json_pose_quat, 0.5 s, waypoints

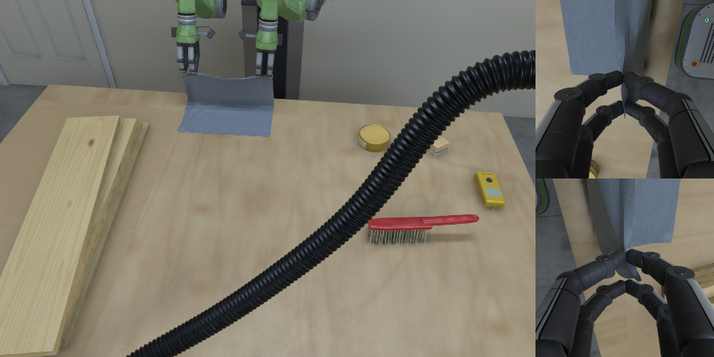R 502 -228 1013, 25 -2 -97, 97 -2 25, 0, tips 19 -5 147, 18 8 148, -18 5 147, -18 -4 146. L 502 28 1013, 15 -6 -99, -99 -3 -15, 0, tips 18 5 148, 18 -9 148, -18 -5 148, -18 7 147. Camera 1725 173 1784, -69 -8 -72, -11 99 0
{"right": {"position": [0.502, -0.228, 1.013], "rotation": [0.096, 0.710, 0.693, 0.084], "gripper": 0.000, "thumb": [0.019, -0.005, 0.147], "index": [0.018, 0.008, 0.148], "middle": [-0.018, 0.005, 0.147], "ring": [-0.018, -0.004, 0.146]}, "left": {"position": [0.502, 0.028, 1.013], "rotation": [0.031, -0.714, 0.695, -0.077], "gripper": 0.000, "thumb": [0.018, 0.005, 0.148], "index": [0.018, -0.009, 0.148], "middle": [-0.018, -0.005, 0.148], "ring": [-0.018, 0.007, 0.147]}}

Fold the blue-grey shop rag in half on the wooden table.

{"right": {"position": [0.586, -0.225, 0.955], "rotation": [0.029, 0.712, 0.701, 0.025], "thumb": [0.019, 0.021, 0.131], "index": [0.018, -0.031, 0.122], "middle": [-0.018, -0.031, 0.122], "ring": [-0.018, 0.028, 0.124]}, "left": {"position": [0.582, 0.031, 0.955], "rotation": [0.011, -0.717, 0.697, -0.021], "thumb": [0.018, -0.022, 0.131], "index": [0.018, 0.030, 0.122], "middle": [-0.018, 0.031, 0.123], "ring": [-0.018, -0.029, 0.123]}}
